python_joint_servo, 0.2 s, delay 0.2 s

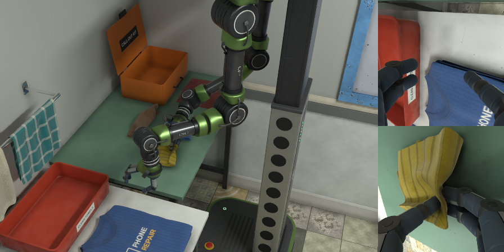R joints -34 -5 69 90 -49 64, 348 126 31, 10 54 -83, 1 -84 -54, 0, tips 0 -8 142, 12 9 145, -12 8 145. L joints 49 -7 101 -8 -101 -50, 351 471 121, 50 0 -87, -87 0 -50, 59, tips 0 39 146, 12 -37 146, -12 -38 146. Torso joints 799. Base. Camera -278 1647 1401, 27 -75 -60, -94 -34 1
right.servo_j([-0.592, -0.084, 1.198, 1.571, -0.856, 1.119])
right.gripper.move(0.000)
right.move_thumb(0.000, -0.008, 0.142)
right.move_index(0.012, 0.009, 0.145)
right.move_middle(-0.012, 0.008, 0.145)
left.servo_j([0.848, -0.128, 1.770, -0.135, -1.760, -0.867])
left.gripper.move(0.059)
left.move_thumb(0.000, 0.039, 0.146)
left.move_index(0.012, -0.037, 0.146)
left.move_middle(-0.012, -0.038, 0.146)
torso.move(0.799)
base.move(0.000, 0.000, 0.000)

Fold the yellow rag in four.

right.servo_j([-0.592, -0.084, 1.198, 1.571, -0.856, 1.120])
right.gripper.move(0.018)
right.move_thumb(0.000, -0.018, 0.146)
right.move_index(0.012, 0.017, 0.146)
right.move_middle(-0.012, 0.017, 0.147)
left.gripper.move(0.060)
left.move_thumb(0.000, 0.038, 0.146)
left.move_index(0.012, -0.038, 0.146)
